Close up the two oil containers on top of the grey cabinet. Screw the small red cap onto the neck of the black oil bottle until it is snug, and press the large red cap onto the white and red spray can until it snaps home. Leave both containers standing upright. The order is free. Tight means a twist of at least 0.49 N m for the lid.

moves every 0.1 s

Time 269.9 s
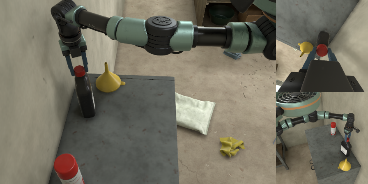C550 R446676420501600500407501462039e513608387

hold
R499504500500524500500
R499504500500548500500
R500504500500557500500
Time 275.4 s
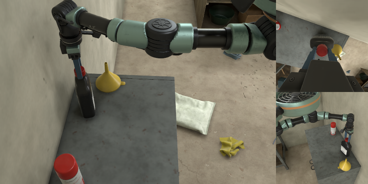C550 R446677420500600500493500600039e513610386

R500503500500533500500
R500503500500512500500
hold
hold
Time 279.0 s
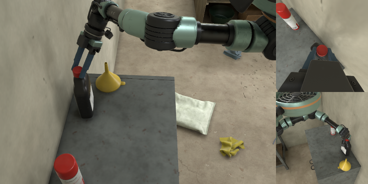C550 R443675417456582463436500577038e514602382

R490493487500530501500
R490494488500531500500
R488497488500529500500
R487499490500525501500
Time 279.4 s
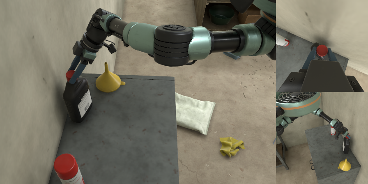C550 R438674411445582486476500597038e519599364

R488501494500515501500
R489502498500506500500
R492504501
R495505501
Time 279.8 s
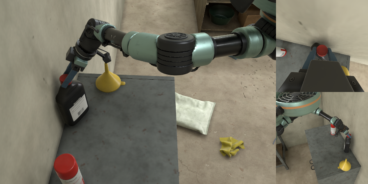C550 R433676409444583494490500600038e520601362

R497507500
R496510500
hold
R497511499
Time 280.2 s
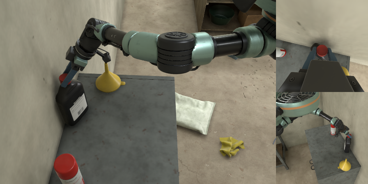C550 R433676410443582494490501600038e519602363

hold
hold
R496510501501506500500
R495509504501513500500
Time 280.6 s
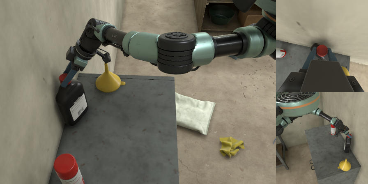C550 R433676410443582496493501600038e519602362

R495509505501516500500
R495509504501516500500
R495509504501516500500
R495509504501517500500
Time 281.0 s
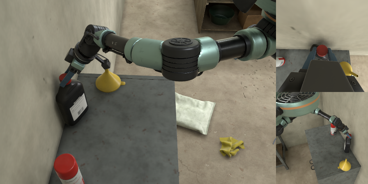C550 R433676410443582507514501599039e521602358

R495509504501518500500
R496509503500517500500
R497509503500510500500
hold
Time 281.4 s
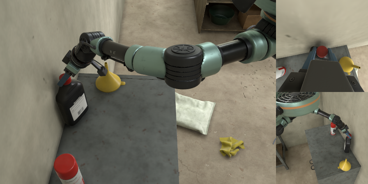C550 R432676411446582518532500595039e523604354

hold
R498507501500506500500
R499506501500509500500
R499505501500510500500
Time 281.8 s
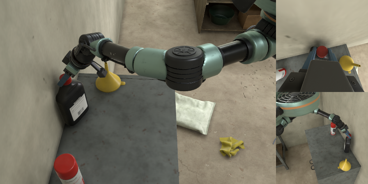C550 R432676411447582521537500593039e524604353

R498505502500510500500
R497505502500507500500
hold
hold
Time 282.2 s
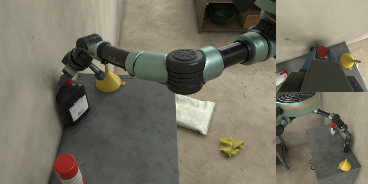C550 R433676411449582525544500590039e524606352

R499501501501501502500
R502497500502500504500
R508493500502498504500
R514489501502495504500
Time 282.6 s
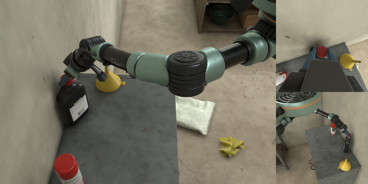C550 R434676411446580525543500590038e526604349

R517491506501485502500e502491499
R515495510500475500500
R512497513500470500500
R511497513501468501500
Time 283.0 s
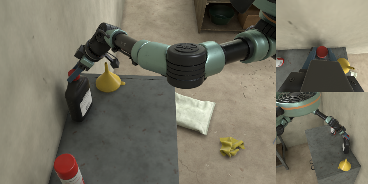C550 R440674414439579507512501599038e524601354

R512498513501469501500
R511498512500473500500
R507503507500482500500
R504507503500491501500
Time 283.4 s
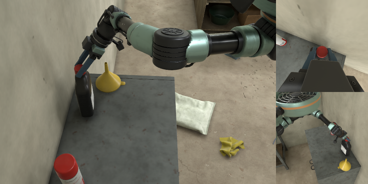C550 R444675419441579483473500596038e517602367

R502504500
R501500500
hold
hold
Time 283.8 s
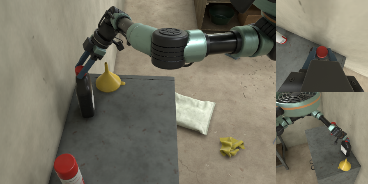C550 R444676419441579482470500595038e517603368

R501502500500500500522
hold
hold
R500501500
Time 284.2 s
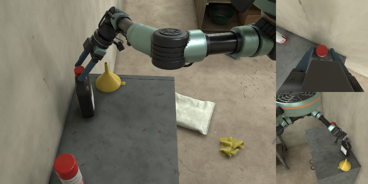C550 R444676419441579482470500595060e517603368

hold
hold
R501500500
R501498500
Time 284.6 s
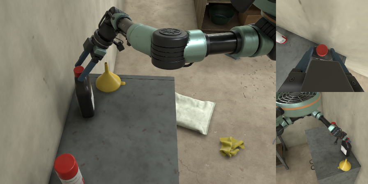C550 R444677419441579482470500595060e517603368

R504494501
R509489503
R515480505
R522468507
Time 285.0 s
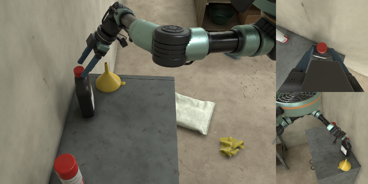C550 R448671421441579482470500596060e518600367

R526462507
R526461508
R521467507
R515476504
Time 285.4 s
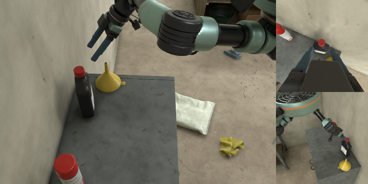C550 R459655424441578482471499596060e521589366

R508486502e501496501
hold
R500500500
R500500500
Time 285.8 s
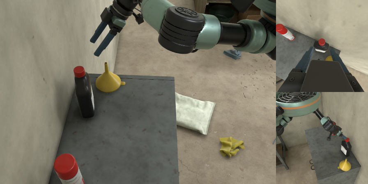C550 R461652425441579482470500595060e521588366

hold
hold
hold
hold
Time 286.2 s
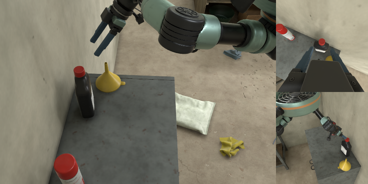C550 R461651425441579482470500595060e521588366

hold
hold
hold
hold
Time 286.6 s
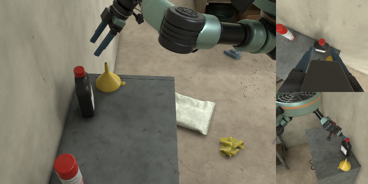C550 R461651425441579482470500595060e521588366

hold
hold
hold
hold
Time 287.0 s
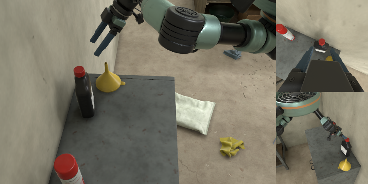C550 R461651425441579482470500595060e521588366

done
